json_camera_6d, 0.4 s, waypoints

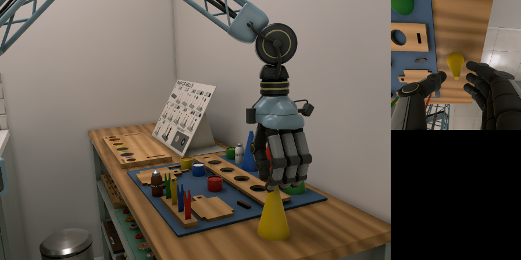R 170 99 790, 3 98 18, 38 15 -91, 45, tips 0 -34 176, 30 31 178, 0 34 178, -30 31 178. Base. Camera 411, -4 -97 -22
{"arm": {"position": [0.170, 0.099, 0.790], "rotation": [0.925, -0.095, 0.368, 0.379, 0.155, -0.912], "gripper": 0.045, "thumb": [0.000, -0.034, 0.176], "index": [0.030, 0.031, 0.178], "middle": [0.000, 0.034, 0.178], "ring": [-0.030, 0.031, 0.178]}, "base": [0.000, 0.000, 0.000]}

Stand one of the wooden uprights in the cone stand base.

{"arm": {"position": [0.118, 0.029, 0.839], "rotation": [0.919, -0.107, 0.380, 0.393, 0.179, -0.902], "gripper": 0.071, "thumb": [0.000, -0.048, 0.176], "index": [0.030, 0.046, 0.178], "middle": [0.000, 0.047, 0.178], "ring": [-0.030, 0.046, 0.178]}, "base": [0.000, 0.000, 0.000]}
